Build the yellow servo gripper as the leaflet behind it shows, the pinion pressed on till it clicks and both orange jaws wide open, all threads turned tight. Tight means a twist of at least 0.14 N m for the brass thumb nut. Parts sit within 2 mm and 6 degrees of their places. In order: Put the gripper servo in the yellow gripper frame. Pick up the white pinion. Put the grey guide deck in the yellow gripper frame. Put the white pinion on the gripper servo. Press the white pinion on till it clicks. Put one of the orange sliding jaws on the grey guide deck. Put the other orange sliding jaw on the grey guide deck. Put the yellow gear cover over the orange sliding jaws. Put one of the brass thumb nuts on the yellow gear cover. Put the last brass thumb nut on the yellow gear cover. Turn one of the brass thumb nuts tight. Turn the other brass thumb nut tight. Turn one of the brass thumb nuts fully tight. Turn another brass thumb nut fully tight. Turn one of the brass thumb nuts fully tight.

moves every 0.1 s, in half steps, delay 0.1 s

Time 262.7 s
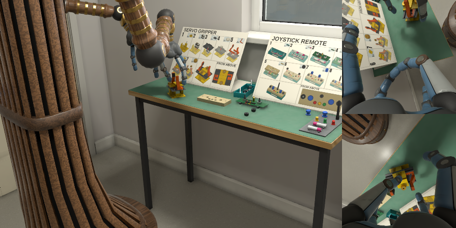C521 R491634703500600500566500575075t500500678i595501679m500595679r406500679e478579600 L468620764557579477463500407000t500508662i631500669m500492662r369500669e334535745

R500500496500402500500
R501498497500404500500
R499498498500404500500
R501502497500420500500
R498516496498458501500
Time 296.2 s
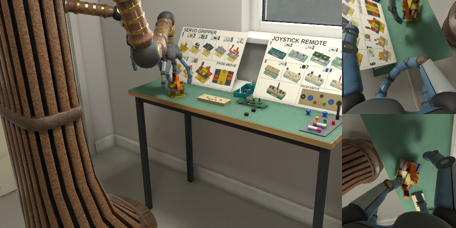C521 R491636704500600500594500466071t500504676i595500679m500595679r406500679e474580602 L468620764557579477463500407000t500508662i631500669m500492662r369500669e334535745

R503510497500596500500
R500510496500594500500
R499510494500592500500
R499500494500564500500
R499488494500526500500
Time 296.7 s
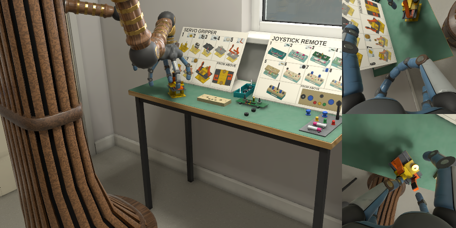C521 R492637704500600500530500405070t500505676i595500679m500595679r406500679e471580602 L468620764557579477463500407000t500508662i631500669m500492662r369500669e334535745

R500486496
hold
hold
R499498498
hold
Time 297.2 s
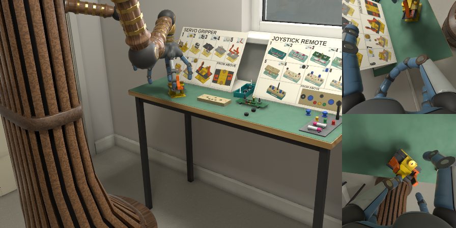C521 R492635703500600500520500402075t500500678i595500679m500595679r406500679e471580602 L468619764557579477463500407000t500508662i631500669m500492662r369500669e334535745

hold
R500488496
R500474496
R503458497500498500500
R507448492499494498500 L502498495
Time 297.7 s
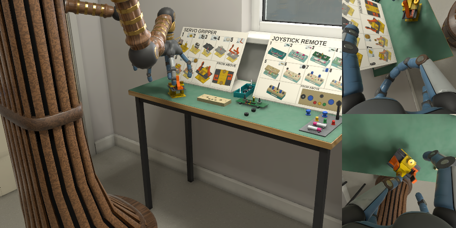C521 R492631703500600500520500402075t500500678i595500679m500595679r406500679e471580602 L468619764557579477463500407000t500508662i631500669m500492662r369500669e334535745

R527450477502484495500 L510498484502506505500
R548462461502472490500 L521500469505514511500
R566474448504462485500 L537500446510524517500
R578484438509456481500 L550500427513532523500e594460552
R582492434513452476500 L555500418516536526500e616454553
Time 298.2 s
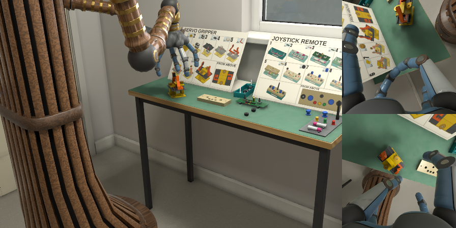C521 R504620694509599505544501410075t500500679i595500679m500595679r406500679e471582597 L474620755546585474450500413000t500508662i631500669m500492662r369500669e342532750

R581496432515452476500 L557500417521538526500e627458543
R580498433520452476500 L557500417521538523500e637462530
R581500432522452477500 L556500415521538523500e642466517
R583500432523452479500 L556502415523538522500e647470504
R586500433527452481500 L558504414523538518500e646472493
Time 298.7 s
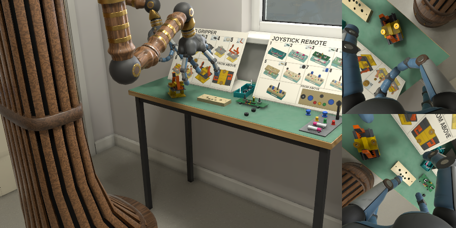C521 R527619677521593530580501440075t500500679i595501679m500595679r406500679e456586577 L489621732516597481422500437000t500508662i631500669m500492662r369500669e376520760

R584500433528454485500 L555504418522536514500
R580500435529456487500 L550508422521534512500
R563500450524466489500 L545514429517532508500
R542498466515478495500 L538520439512526503500e585502464
R519498483507490497500 L525530458507518501500e558508469
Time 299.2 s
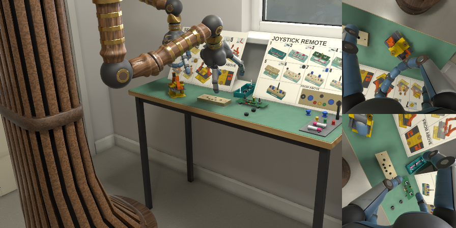C521 R547618662514580559597500476075t500500679i595501679m500595679r406500679e449587569 L503625712501600497406500466000t500508662i631500669m500492662r369500669e411516754

R505498496 L513538476504512500500e537518475
R496498502500500500500 L504544489e517526479
L498546496e508526483
L497536499
L497524499
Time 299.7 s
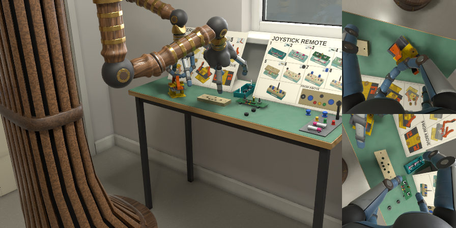C521 R549618661513579561598500479075t500500679i595501679m500595679r406500679e451587569 L505636707500600500404500474000t500508662i631500669m500492662r369500669e420520747

L498510501
hold
hold
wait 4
R496500500 L498498501
hold
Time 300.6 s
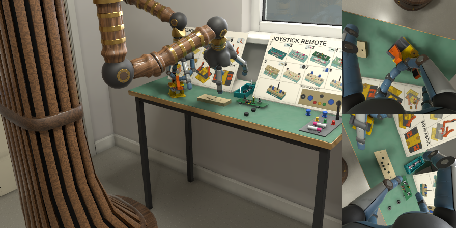C521 R549618661513579561598500479075t500500679i595501679m500595679r406500679e451587570 L505639707500600500404500473000t500508662i631500669m500492662r369500669e420522746

hold
hold
L497502499500474500500
L497506499500450500500
L497516499500464500500
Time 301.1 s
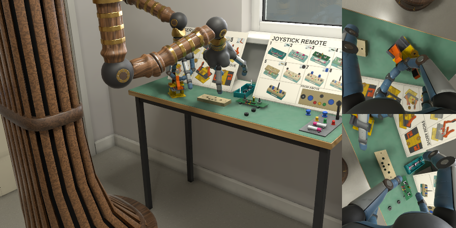C521 R549618661513579561598500479075t500500679i595501679m500595679r406500679e450587569 L505639708500600500406500465000t500508662i631500669m500492662r369500669e419523746

L498524501e506512489
L497526499t500496498i501500499m500507496r498500499
L497532499500504500500t500490494i500500501m500515489r499500500
L497532499500514500500t500484489i496500503m500523481r505500503
L497530499500526500500i492500505m500524481r508500505
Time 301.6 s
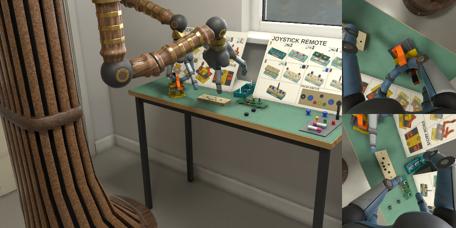C521 R548618661513578561598500479075t500500679i595501679m500595679r406500679e450587569 L505641708500600500413500451000t500507659i632500668m500493659r367500668e419526744

L497530499499532503500t500484490i495500503r508500505
L496528500499534503500i494500503m501523483r509500505
R500500500 L496528500500532500500i494500503e513500494
L496528500500532500500t500500505i521500485m501500505r477500484
L496528500501534502500
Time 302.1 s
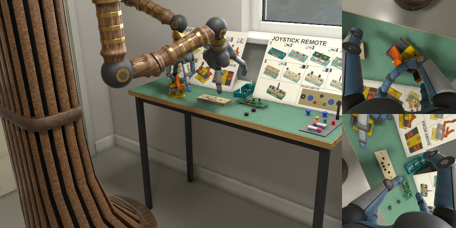C521 R548618661513578561598500479075t500500679i595501679m500595679r406500679e451587570 L506641707500600500403500477000t500506658i623500674m499493658r380500675e421524745

L496528500501532502500
L495520502500520500500
L495512502
L495502502
L495496502500496500500t500498499i499500501m501504498r501500501e503492503
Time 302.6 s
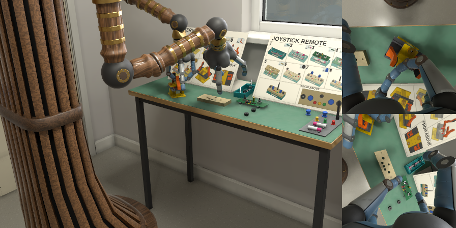C521 R549619661513579561598500479075t500500679i595501679m500595679r406500679e451587570 L506641707500600500400500497000t500506660i646500658m499492660r354500658e422522745

L496494500500474500500t500490493i495500504m500515488r504500504
L497494499500450500500t500484486i492500507m500524478r508500507
L498496496500440500500t500484486i492500506m500524478r509500507
L497498499500442500500i492500506r508500507e493516494
L497498499502466499500i492500506r508500506
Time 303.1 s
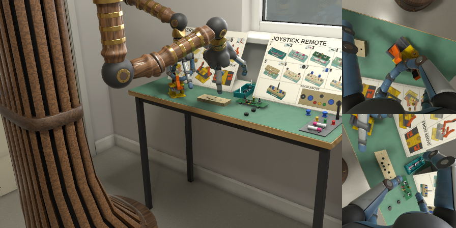C521 R549618662513579560598500479075t500500679i595501679m500595679r406500679e450587569 L505640708500600500406500465000t500505661i639500664m500493661r361500664e419524746

L500498500502490499500i492500505r508500505
L499500498i492500505r508500505
Li492500505
Lt500488489i492500505m501519483r508500505
Lt500493493i491500505m501513489r509500505
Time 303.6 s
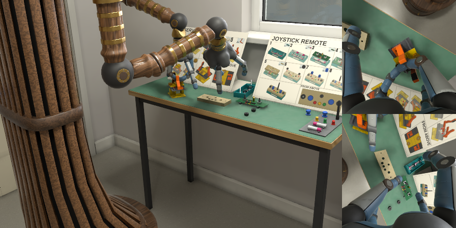C521 R549619662513579561598500479075t500500679i595501679m500595679r406500679e450587569 L505640708500600500413500451000t500505661i627500672m499493661r373500672e419524745

L497506499t500497496i491500504m500507494r509500505
L497516499t500501499i491500504m500500498r509500504
L499522498t500502500i497500501m500498500r501500500
L499528498t500495497i505500497m500508494r495500497
L499530498500508500500t500489493i508500496m500517487r493500496
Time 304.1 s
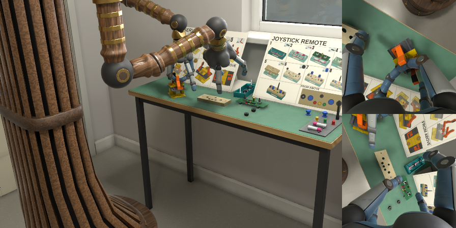C521 R548618661513578561598500479075t500500679i595501679m500595679r406500679e450587569 L505641708500600500413500451000t500507659i615500678m499492659r385500678e419525745

L497528499498520501500t500485491i504500498m501522483r497500498
L497528499498528501500i499500500r502500501
L497526499501532502500i496500502m501521484r504500502
L497526499501532502500r504500502
L497526499500532500500i498500501e513498494
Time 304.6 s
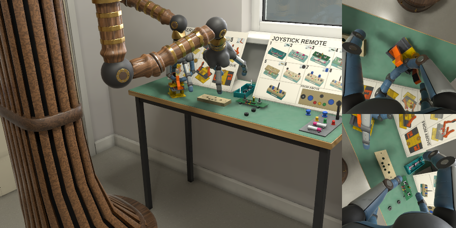C521 R548618661513578561598500479075t500500679i595501679m500595679r406500679e451587570 L505642707500600500405500469000t500506657i618500676m499493657r381500676e420525744

L498526501500532500500t500486492i498500501
L496526502501532502500m501522485r501500500
L496522502501526502500r501500500
L496512502
L496504502t500485491
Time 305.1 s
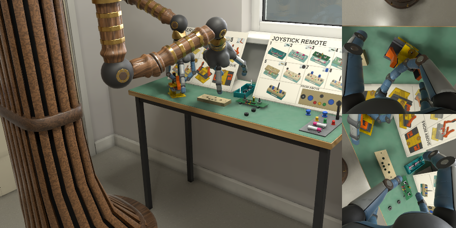C521 R548619661513578561598500479075t500500679i595501679m500595679r406500679e451587570 L505641707500600500400500497000t500506658i616500677m499493658r384500677e423521745

L496494502m501522482
L496490502500486500500
L497492499499460498500t500485487m501523479e494506501
L498494496499444498500m501524479e492512497
L499496498500438500500
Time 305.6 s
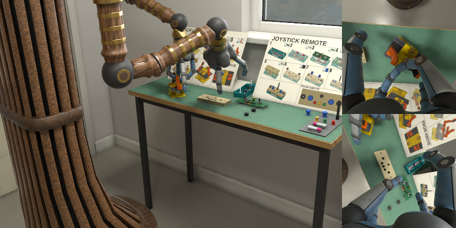C521 R549619662513579560598500479075t500500679i595501679m500595679r406500679e450587569 L505640708500600500401500483000t500505661i616500677m499492661r384500677e421522746

L497498499500452500500
L497500499502478499500
hold
Lt500486487m501523479
Lt500490490i494500502m501518484r508500503
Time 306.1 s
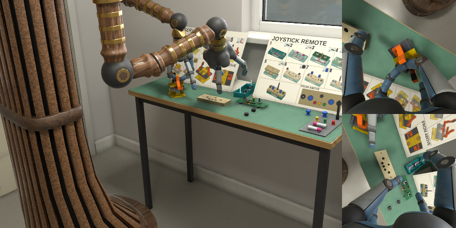C521 R549618662513579561598500479075t500500679i595501679m500595679r406500679e450587569 L505639707500600500413500451000t500505661i616500677m499492661r384500677e419525745

L499504498t500494493i491500504m501512489r509500504
L499516498t500498496i491500503m501506494r509500503
L497524499t500502500i491500503m501500499r509500503
L497526499t500499500i505500498m501503499r495500498e508510490
L497528499500508500500t500492496i514500494m501512492r485500494
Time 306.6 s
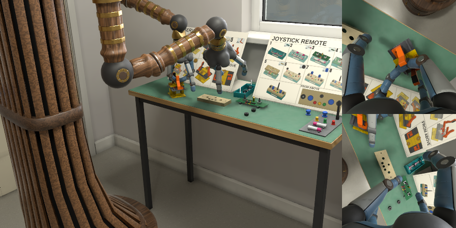C521 R548618661513578561598500479075t500500679i595501679m500595679r406500679e450587569 L505641707500600500413500451000t500507658i605500681m499492658r396500681e419526744

L497526499500522500500t500486492m501520485
L498526501500530500500t500486491i507500497m501521484r493500497
L498526501500532500500t500486492i501500500r500500501
L499526503500532500500i498500501r502500501
L497526503500532500500m501522485r503500501e513500494
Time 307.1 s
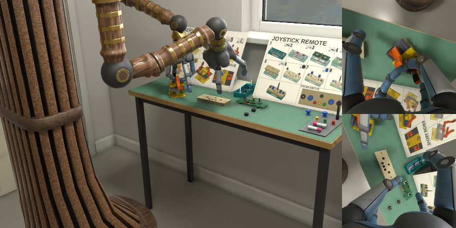C521 R548618661513578561598500479075t500500679i595501679m500595679r406500679e451587570 L505642707500600500404500472000t500506657i618500676m499493657r382500676e420524744

L497526503500532500500i498500501
L497526503501532502500t500485492
L497522503501524502500
L497512503500512500500m501522484
L498504505
